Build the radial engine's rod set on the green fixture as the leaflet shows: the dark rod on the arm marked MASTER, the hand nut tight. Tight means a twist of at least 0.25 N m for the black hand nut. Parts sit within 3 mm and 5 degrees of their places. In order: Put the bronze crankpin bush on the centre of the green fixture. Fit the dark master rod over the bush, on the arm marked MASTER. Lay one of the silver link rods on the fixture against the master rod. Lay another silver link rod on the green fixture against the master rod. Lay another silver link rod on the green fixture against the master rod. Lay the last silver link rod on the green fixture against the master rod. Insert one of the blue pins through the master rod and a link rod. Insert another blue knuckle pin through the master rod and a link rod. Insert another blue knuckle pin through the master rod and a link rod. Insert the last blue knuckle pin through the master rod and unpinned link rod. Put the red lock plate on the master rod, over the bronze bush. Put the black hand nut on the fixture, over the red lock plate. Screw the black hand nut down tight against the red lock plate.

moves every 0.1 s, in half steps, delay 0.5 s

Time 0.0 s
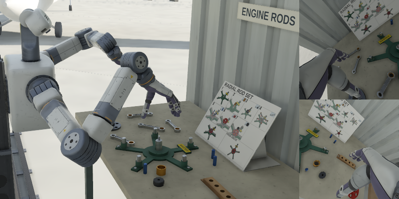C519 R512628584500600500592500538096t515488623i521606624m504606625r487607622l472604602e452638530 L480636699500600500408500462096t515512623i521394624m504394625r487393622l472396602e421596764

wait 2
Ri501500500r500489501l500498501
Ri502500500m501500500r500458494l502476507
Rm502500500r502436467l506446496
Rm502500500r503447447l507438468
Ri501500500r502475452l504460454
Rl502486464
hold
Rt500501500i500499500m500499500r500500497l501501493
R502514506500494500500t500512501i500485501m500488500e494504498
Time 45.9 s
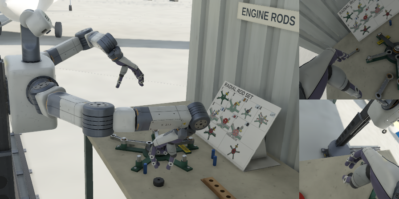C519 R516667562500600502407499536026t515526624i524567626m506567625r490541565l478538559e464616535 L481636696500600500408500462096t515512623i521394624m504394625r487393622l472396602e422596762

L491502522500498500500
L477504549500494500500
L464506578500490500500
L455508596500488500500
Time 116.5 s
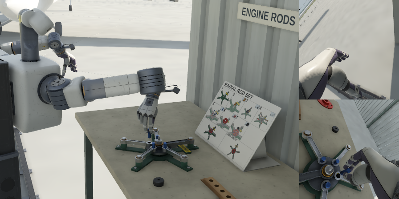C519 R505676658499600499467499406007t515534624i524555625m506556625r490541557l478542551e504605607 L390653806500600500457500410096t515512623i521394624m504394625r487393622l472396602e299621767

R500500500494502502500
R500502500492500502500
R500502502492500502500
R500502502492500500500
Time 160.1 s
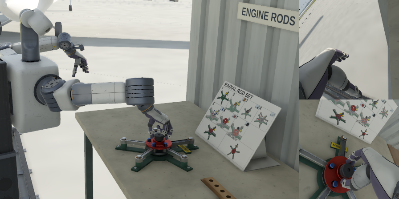C519 R515681655499600500599501513046t515517625i524577626m506577625r490540566l478539560e493607572 L406652803500600500448500414096t515512623i521394624m504394625r487393622l472396602e311621774

Rt502518496i499492498m500494498r500500497l501500497
R500500500500506500500
R500500500500534500500t501516497i499491499m500493498r500500497l501500497
R500500500500568502500t501516497m500492498r500500497l501500497
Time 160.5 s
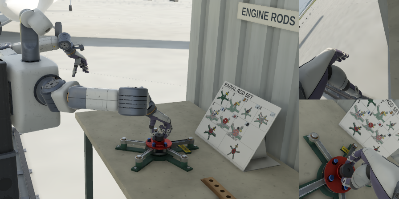C519 R516681655500600501589499546037t515520625i524572626m506571626r490540566l478539560e489610563 L406652803500600500448500414096t515512623i521394624m504394625r487393622l472396602e311621774

R500500500500596502500i499491498
R500500500498612502500t502517496m499492497r500500497l500500498e544480611
R500500500498620500500t502519495i499490497m499491497r500500497l500500498
R500500500498622500500t503522495i498489498m499491497l500500498
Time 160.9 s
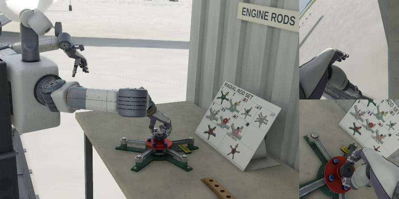C519 R515681655500600501589500545035t515522624i524572625m506571625r490540564l479539558e489611563 L406652803500600500448500414096t515512623i521394624m504394625r487393622l472396602e311621774

R500500500500622500500t503523494m500491497r500501498l500501498e523506599
R500500498500622502500r500501498e513492593
R500500498500622502500i499489497l500501499e504470584
R500500500498622502500
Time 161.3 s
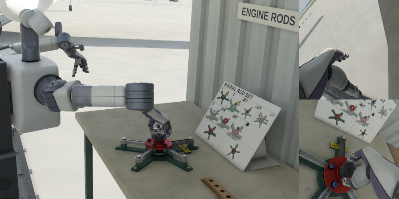C519 R515681655499600501600501492035t514521624i524571625m507571625r490540561l479539555e496609577 L406652803500600500448500414096t515512623i521394624m504394625r487393622l472396602e311621774

R500500500498622500500t503522494r499501499l500501499e502500546
R500500498500622500500e500500530
R500500498502622500500
R500500498502622500500r500502499l500501500e502510496
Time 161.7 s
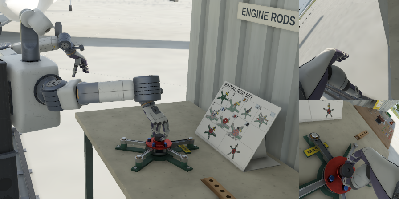C519 R515681655500600501563501422034t514522624i524571626m506570625r490541558l479540552e500608596 L406653803500600500448500414096t515512623i521394624m504394625r487393622l472396602e311621774

R500500500500620502500
R500500498500622502500
R500500498502622500500
R500500498502622500500
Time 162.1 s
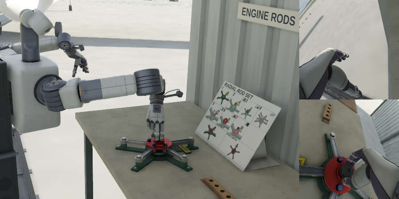C519 R515681655500600500488500401034t514521624i524571625m506570625r490541557l478541551e501606607 L406652803500600500448500414096t515512623i521394624m504394625r487393622l472396602e311621774

R500500498502622500500
R500500498502622500500
R500500498502620500500
R500500498502620500500t504517496i499492498m500493498
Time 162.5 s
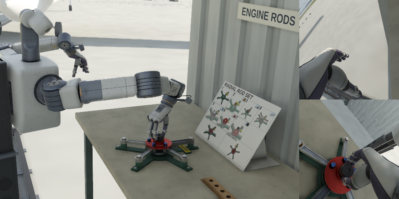C519 R515681656500600500420500440034t514522624i524571625m506570625r490543556l478542551e501609605 L406653803500600500448500414096t515512623i521394624m504394625r487393622l472396602e311621774

R500500498502612500500t501506499i500497499m500498499e463496398
R500500498502590500500t500499500i500501500m500501500
R498500500502528498500t500497500i500503500m500503500
R498500500502460498500t501495500i500505500m500504500
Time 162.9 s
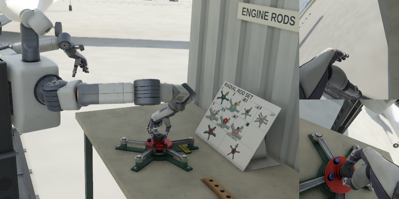C519 R515681656500600500401500516034t514522624i524571625m506570625r490543556l478542551e500612590 L406653803500600500448500414096t515512623i521394624m504394625r487393622l472396602e311621774

R498500500500408498500t501494500i499506500m500506500r500498504l501498502
R500502502500388500500t501496500i499504500l500499503
R500500502500382500500t501499500m500502500r500498507l501498505e529496604
R500500500500378498500r500500504l500499503
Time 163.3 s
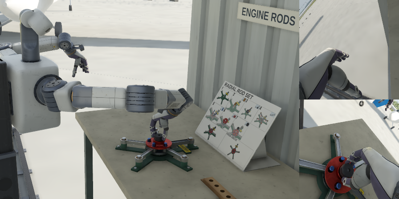C519 R515681656499600500440499580037t513520624i525572625m507572625r490543556l478542551e494611571 L406652803500600500448500414096t515512623i521394624m504394625r487393622l472396602e311621774

R498500498500378498500r500500503l500500502
R498502498498378498500r500500502l500500502
R500500500498378498500r500500502e504486570
R500500500498376498500r500500502
